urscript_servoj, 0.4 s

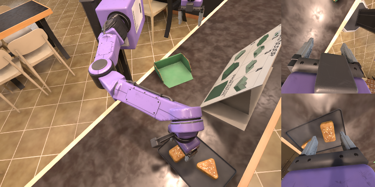R joints 113 85 70 61 -52 -115 -27, 413 -698 71, 0 0 -100, -65 76 0, 74. L joints 155 -8 43 93 9 -76 -36, 424 -41 171, 0 0 -100, -96 27 0, 94. Torso joints 713. Base. Camera 390 -897 647, -23 58 -78, 97 19 -15
servoj([1.9798, 1.4883, 1.2140, 1.0689, -0.9094, -2.0000, -0.4672]) # right
rq_move(55) # right
servoj([2.7101, -0.1343, 0.7510, 1.6177, 0.1540, -1.3297, -0.6321]) # left
rq_move(0) # left
set_torso([0.713])
set_base([0.000, 0.000, 0.0000])

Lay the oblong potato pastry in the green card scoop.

servoj([1.9524, 1.4973, 1.1946, 1.0812, -0.9234, -1.9368, -0.5310]) # right
servoj([2.7102, -0.1352, 0.7516, 1.6168, 0.1545, -1.3304, -0.6312]) # left
